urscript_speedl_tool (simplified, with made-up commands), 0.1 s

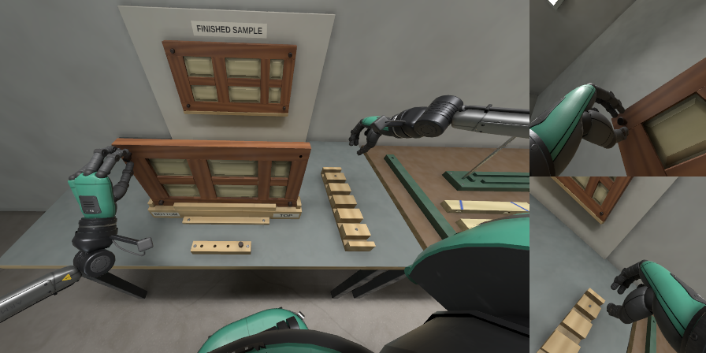R 307 334 460, -4 98 17, -17 -18 97, 24, tips 15 27 125, 24 66 126, 6 66 126, -10 40 66, -21 39 59. L -326 288 321, 0 -1 100, 0 100 1, 24, tips 15 -27 124, 24 -66 126, 6 -67 126, -10 -40 64, -21 -40 57. Base. Head -18 41. Camera 1326, 2 72 69, 100 -3 0

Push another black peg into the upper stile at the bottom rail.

right: speedl(in_tool([0.000, 0.000, 0.000, 0.00, 0.00, 0.00]), a=5)
right: rq_move(190)
right: set_thumb([0.000, 0.000, 0.000])
right: set_index([0.000, 0.000, 0.000])
right: set_middle([0.000, 0.000, 0.000])
right: set_ring([0.000, 0.000, 0.000])
right: set_little([0.000, 0.000, 0.000])
left: speedl(in_tool([0.000, 0.003, -0.029, 0.00, 0.00, 0.00]), a=5)
left: rq_move(188)
left: set_thumb([0.000, 0.000, 0.000])
left: set_index([0.000, 0.000, 0.000])
left: set_middle([0.000, 0.000, 0.000])
left: set_ring([0.000, 0.000, 0.000])
left: set_little([0.000, 0.000, 0.000])
set_base([0.000, 0.000, 0.00])
set_head([0.00, 0.00])
